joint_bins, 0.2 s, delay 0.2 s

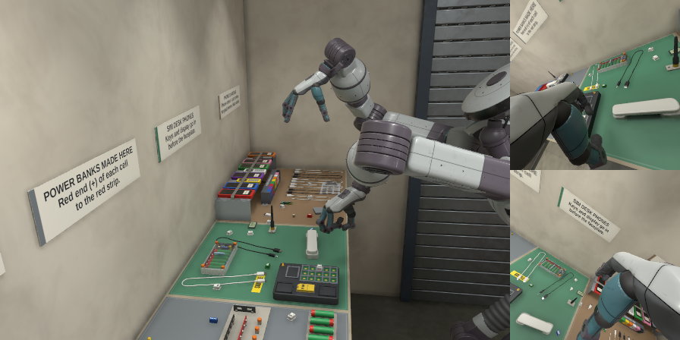R joints 125 37 -51 101 68 -112 51, 722 -151 485, -1 0 -100, 100 0 -1, 119, tips 21 -14 152, 30 130 154, 6 130 155. L joints 142 23 -116 126 69 -93 136, 605 20 111, 3 4 -100, -83 -55 -5, 29, tips 24 -24 133, 25 -92 135, 9 -55 93. Torso joints 413. Base. Camera 599 1330 773, 20 -93 -31, -98 -20 -4

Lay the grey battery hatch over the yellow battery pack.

128 128 128 128 128 128 128 255 128 128 128 128 128 128 128 128 128 123 108 131 111 123 139 115 62 128 128 128 128 128 128 128 128 128 129 128 128 128
